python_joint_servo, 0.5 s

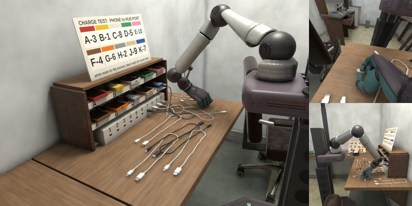R joints 45 72 36 91 122 -85 48, 358 -229 3, -14 -48 -86, -96 27 0, 2, tips 18 34 106, 18 59 107, 6 43 74, -9 40 66, -21 39 59. Torso joints 744. Base. Camera 111 922 479, 40 -84 -37, -91 -41 -5
arm.servo_j([0.784, 1.255, 0.625, 1.591, 2.129, -1.488, 0.830])
arm.gripper.move(0.002)
arm.move_thumb(0.018, 0.034, 0.106)
arm.move_index(0.018, 0.059, 0.107)
arm.move_middle(0.006, 0.043, 0.074)
arm.move_ring(-0.009, 0.040, 0.066)
arm.move_little(-0.021, 0.039, 0.059)
torso.move(0.744)
base.move(0.000, 0.000, 0.000)

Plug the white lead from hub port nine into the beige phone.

arm.servo_j([0.789, 1.249, 0.620, 1.628, 2.123, -1.467, 0.850])
arm.move_thumb(0.018, 0.035, 0.106)
arm.move_index(0.019, 0.060, 0.108)
arm.move_little(-0.021, 0.039, 0.060)
